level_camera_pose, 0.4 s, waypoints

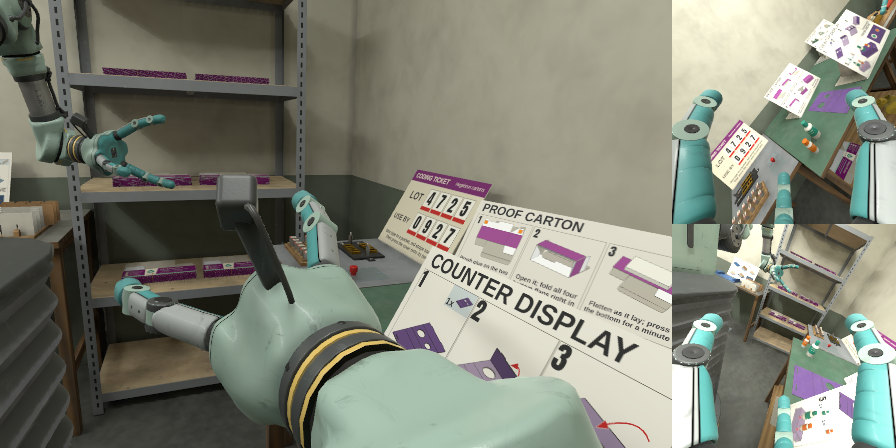R -65 126 311, -46 7 89, 88 13 45, 142, tips 0 -82 147, 71 41 147, -71 41 147. L -373 75 878, 97 7 -25, -26 23 -94, 142, tips 0 82 147, 71 -41 147, -71 -41 147. Base. Camera 413, 1 22 98, 100 -3 0
R484531328454507589588513545142t500500500i500500500m500500500 L407519469597507475474523406142t500500500i500500500m500500500 B500500500

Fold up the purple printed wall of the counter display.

L407519470597507475474523406142 B499579381
